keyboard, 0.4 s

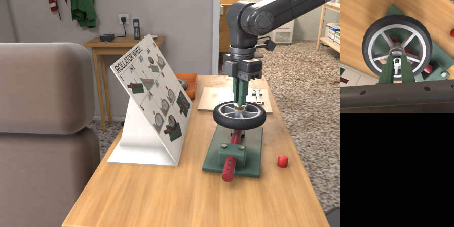R 183 332 826, 0 100 0, 45 0 -89, 12. Camera 457, -1 41 91, 100 4 0

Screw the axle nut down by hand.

> z15
